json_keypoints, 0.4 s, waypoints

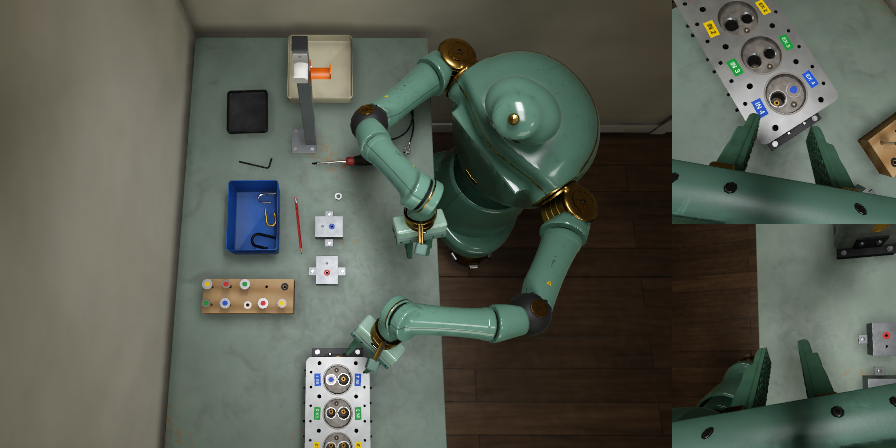R 517 122 271, 14 38 -91, 92 -39 -2, 30. L 766 252 209, 54 13 -83, 23 -97 0, 50. Base. Camera 801 202 1447, -13 -20 -97, -83 55 0
{"right": {"points": [500.5, 76.8, 380.5, 494.4, 132.1, 271.4, 540.2, 112.5, 270.2]}, "left": {"points": [700.6, 236.9, 308.6, 773.9, 218.3, 209.2, 757.9, 286.3, 209.2]}, "base": [0.0, 0.0, 0.000]}

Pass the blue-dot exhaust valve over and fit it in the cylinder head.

{"right": {"points": [500.6, 76.8, 380.5, 494.5, 132.1, 271.3, 540.3, 112.4, 270.2]}, "left": {"points": [698.9, 236.7, 314.1, 770.6, 218.0, 213.4, 754.4, 286.0, 213.5]}}
